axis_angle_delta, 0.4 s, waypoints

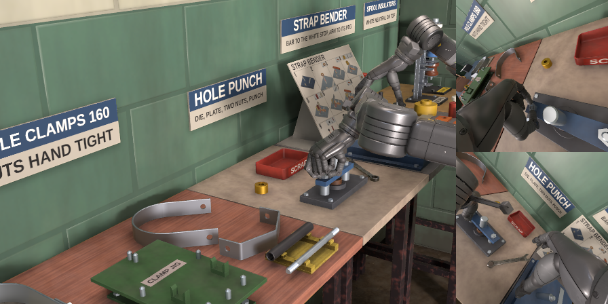R 451 -224 206, 0 0 -100, 100 0 0, 96, tips 15 -12 123, 21 106 124, 4 106 125, -13 107 122, -28 104 102. L 550 11 58, 0 -1 -100, -86 -51 0, 4, tips 16 -32 106, 18 -59 108, 7 -43 66, -10 -41 58, -21 -40 53. Base. Camera 248 1334 606, 37 -87 -33, -92 -38 -4

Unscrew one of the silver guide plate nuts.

right position: 0.1 -0.1 -0.1; rotation: 0.87 0.49 0.02 0.1
left position: 0.1 -0.3 -0.1; rotation: 0.02 0.02 1.00 26.9; gripper: 0.6; thumb: 0.1 0.1 0.0; index: 0.0 -0.1 0.0; middle: 0.0 0.0 0.1; ring: 0.0 0.1 0.1; little: 0.0 0.0 0.1
base: 0.0 0.0 0.0
